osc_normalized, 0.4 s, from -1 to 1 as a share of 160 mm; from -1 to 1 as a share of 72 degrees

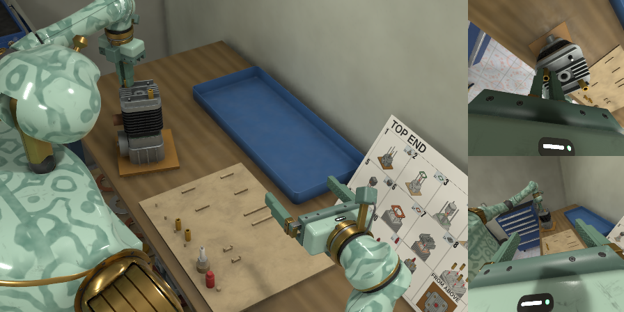R 423 -199 389, 24 97 -7, 97 -24 -9, 110. L 502 511 226, 0 0 -100, 34 -94 0, 12. Base. Camera -153 -722 1109, 49 60 -64, 77 -64 -1

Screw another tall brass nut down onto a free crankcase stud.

[0.000, 0.000, 0.000, 0.000, 0.000, 0.000, -1.00, 0.000, 0.000, 0.000, 0.000, 0.000, -0.424, 1.00, 0.000, 0.000, 0.000]
